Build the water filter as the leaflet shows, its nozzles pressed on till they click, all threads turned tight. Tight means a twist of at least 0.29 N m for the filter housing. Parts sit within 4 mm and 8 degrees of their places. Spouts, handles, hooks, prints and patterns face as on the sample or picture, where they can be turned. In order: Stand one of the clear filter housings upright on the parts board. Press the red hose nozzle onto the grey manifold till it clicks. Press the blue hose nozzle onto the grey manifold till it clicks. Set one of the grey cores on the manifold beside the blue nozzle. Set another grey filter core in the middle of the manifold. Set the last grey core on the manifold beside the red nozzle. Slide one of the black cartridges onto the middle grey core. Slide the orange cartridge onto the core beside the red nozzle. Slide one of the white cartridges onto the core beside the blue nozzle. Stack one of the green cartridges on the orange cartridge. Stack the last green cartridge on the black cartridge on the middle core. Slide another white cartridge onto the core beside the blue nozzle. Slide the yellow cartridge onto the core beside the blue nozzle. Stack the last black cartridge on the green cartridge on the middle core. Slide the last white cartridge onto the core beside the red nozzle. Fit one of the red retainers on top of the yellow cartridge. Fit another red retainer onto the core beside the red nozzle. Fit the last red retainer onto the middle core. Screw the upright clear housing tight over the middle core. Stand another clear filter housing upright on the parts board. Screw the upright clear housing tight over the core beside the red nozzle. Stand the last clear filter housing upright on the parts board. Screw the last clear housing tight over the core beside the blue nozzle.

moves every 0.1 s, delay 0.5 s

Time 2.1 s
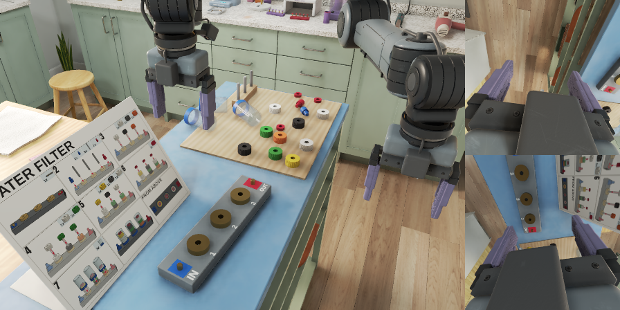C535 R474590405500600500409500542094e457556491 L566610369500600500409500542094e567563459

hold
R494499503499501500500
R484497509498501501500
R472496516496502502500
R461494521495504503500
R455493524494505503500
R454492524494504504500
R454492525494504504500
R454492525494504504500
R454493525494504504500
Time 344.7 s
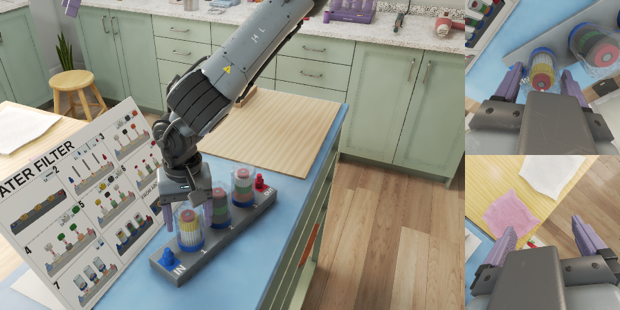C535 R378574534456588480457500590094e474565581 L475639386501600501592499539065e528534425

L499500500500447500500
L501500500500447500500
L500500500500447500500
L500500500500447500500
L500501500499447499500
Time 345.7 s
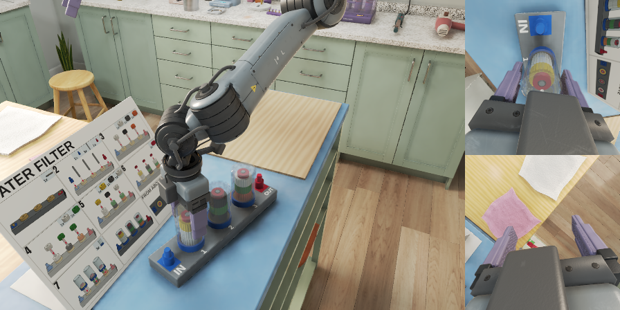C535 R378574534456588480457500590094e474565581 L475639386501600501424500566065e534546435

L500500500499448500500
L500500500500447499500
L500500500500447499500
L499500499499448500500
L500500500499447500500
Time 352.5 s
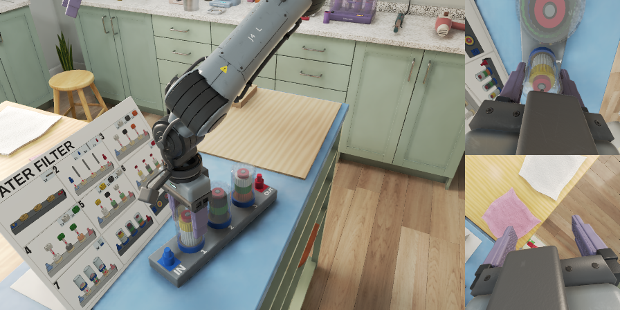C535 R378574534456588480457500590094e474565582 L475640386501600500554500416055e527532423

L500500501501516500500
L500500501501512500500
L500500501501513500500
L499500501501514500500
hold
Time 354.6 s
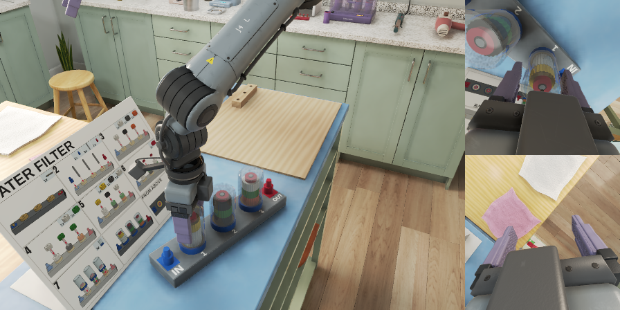C535 R378574534456588480457500590094e474565582 L475639385500600500478500403066e527529421

L509478523
L506487518e514503499
L502494510
hold
hold
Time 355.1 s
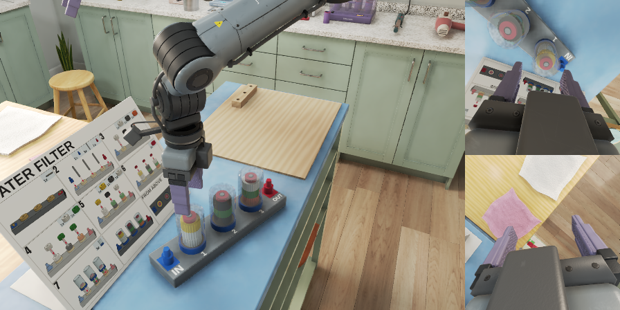C535 R378574534456588480457500590094e474565581 L477620390500600499478499403066e542525413

hold
hold
hold
hold
hold
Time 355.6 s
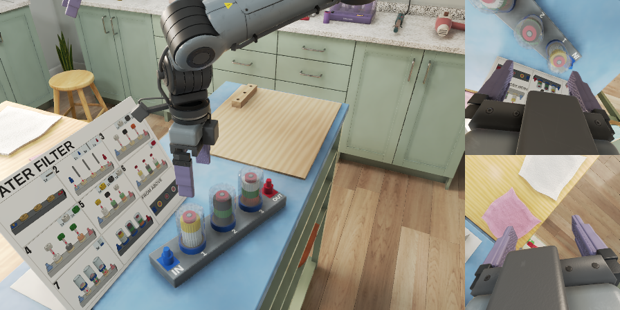C535 R378574534456588480457500590094e474565581 L478616394500600499478499402094e546526412

hold
hold
hold
hold
hold
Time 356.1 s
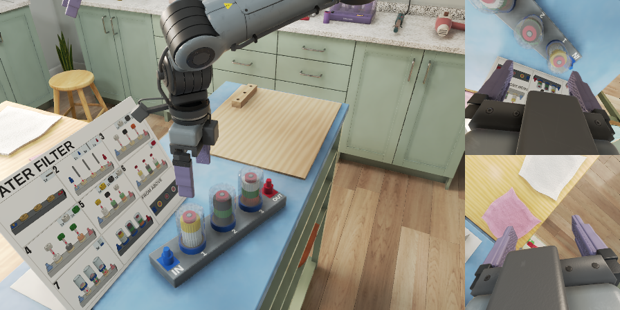C535 R378574534456588480457500590094e474565582 L478616394500600499478499403094e546526412

hold
hold
hold
hold
hold
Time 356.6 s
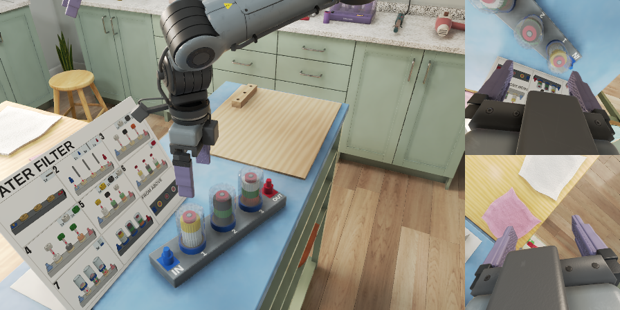C535 R378574534456588480457500590094e474565582 L478616394500600499478499403094e546526412

done
